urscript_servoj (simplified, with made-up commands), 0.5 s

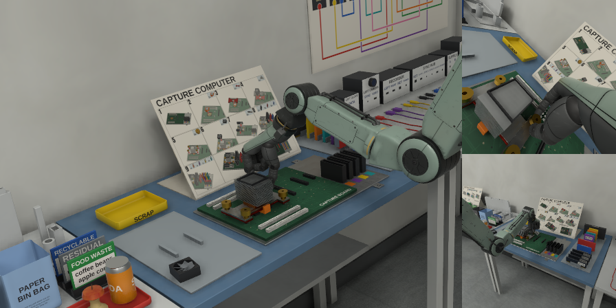R joints -3 22 87 8 -73 -13, 711 79 853, -1 1 -100, 96 27 -1, 8, tips 20 37 149, 22 74 150, 9 54 84, -14 49 75. Torso joints 658. Base. Camera -389 1007 1493, 74 -56 -36, -63 -76 -11
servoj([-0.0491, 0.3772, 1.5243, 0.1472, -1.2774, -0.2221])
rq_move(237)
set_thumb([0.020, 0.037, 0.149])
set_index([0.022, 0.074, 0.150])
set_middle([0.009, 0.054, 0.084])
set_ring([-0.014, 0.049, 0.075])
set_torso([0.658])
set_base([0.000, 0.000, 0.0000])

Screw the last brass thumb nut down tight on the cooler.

servoj([-0.0501, 0.3772, 1.5253, 0.1461, -1.2795, -0.2204])
rq_move(236)
set_thumb([0.005, 0.037, 0.148])
set_index([0.036, 0.073, 0.150])
set_middle([0.009, 0.054, 0.083])
set_ring([-0.014, 0.050, 0.074])
set_base([0.000, 0.000, 0.0003])
